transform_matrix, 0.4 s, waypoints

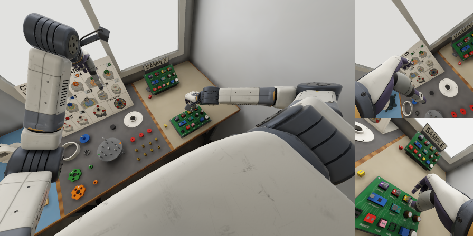R 443 -332 69, 0 0 -100, 100 0 0, 9, tips 15 29 124, 15 64 125, 7 43 73, -10 40 65, -22 39 58. L 609 17 336, 0 0 -100, -100 0 0, 96, tips 15 12 123, 21 -106 124, 4 -106 125, -13 -107 122, -28 -104 102. Base. Camera 107 -36 688, 44 -27 -86, -53 -85 0
right matrix: 0.002 1.000 0.000 0.443 1.000 -0.002 -0.004 -0.332 -0.004 0.000 -1.000 0.069; gripper: 0.009; thumb: 0.015 0.029 0.124; index: 0.015 0.064 0.125; middle: 0.007 0.043 0.073; ring: -0.010 0.040 0.065; little: -0.022 0.039 0.058
left matrix: 0.000 -1.000 0.000 0.609 -1.000 0.000 0.000 0.017 0.000 0.000 -1.000 0.336; gripper: 0.096; thumb: 0.015 0.012 0.123; index: 0.021 -0.106 0.124; middle: 0.004 -0.106 0.125; ring: -0.013 -0.107 0.122; little: -0.028 -0.104 0.102
base: 0.000 0.000 0.000

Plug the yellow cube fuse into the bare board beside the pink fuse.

right matrix: -0.523 0.852 -0.005 0.444 0.852 0.523 -0.004 -0.274 -0.001 -0.007 -1.000 0.080; gripper: 0.010; thumb: 0.015 0.030 0.124; middle: 0.007 0.043 0.074; ring: -0.010 0.040 0.066; little: -0.022 0.039 0.059
